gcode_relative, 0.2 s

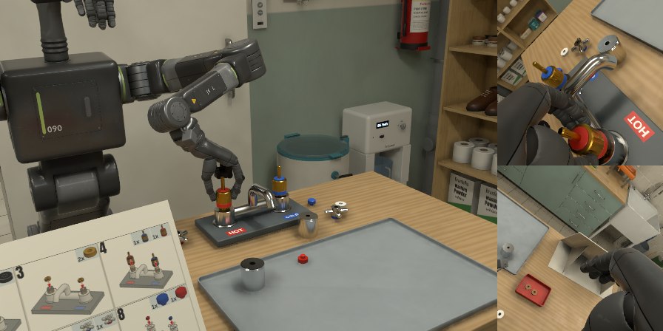R 435 40 1341, 0 0 -100, 100 0 0, 96, tips 15 -12 123, 21 106 124, 4 106 125, -13 107 122, -28 104 102. L 464 258 943, 0 0 -100, -15 -99 0, 29, tips 15 -25 125, 24 -70 126, 6 -68 126, -10 -40 66, -22 -39 59. Camera 1453 -177 1402, -84 43 -34, 46 88 -4

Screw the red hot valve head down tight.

T1 G91 G1 X0.2 Y-0.5 Z-0.1
T2 G91 G1 X0.0 Y-0.4 Z0.2 A0.0 B-0.2 C0.2 S11.4
T2 M100 (thumb) 1.6 -19.9 -7.5
T2 M100 (index) -1.1 10.1 -2.9
T2 M100 (middle) 0.1 9.3 -3.7
T2 M100 (ring) 0.1 0.0 -2.3
T2 M100 (little) 0.4 -0.5 -1.0
